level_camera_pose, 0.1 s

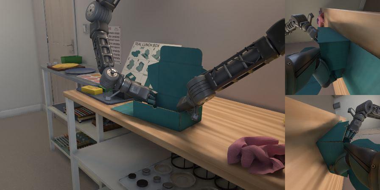R 199 362 968, 50 72 49, -74 6 67, 5, tips 14 42 122, 20 62 124, 4 61 124, -12 61 121. L 42 347 1130, 58 56 60, -72 0 70, 0, tips 18 -37 106, 19 -51 107, 6 -45 63, -10 -43 56. Base. Camera 1250, 0 27 96, 100 0 0
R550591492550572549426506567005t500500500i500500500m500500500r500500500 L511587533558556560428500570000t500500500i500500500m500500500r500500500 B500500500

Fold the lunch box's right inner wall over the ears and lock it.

R551591491550572548427506568000t502515494i500492497m500495498r500498500 L511587532558556559428500570000t501488493i502510493
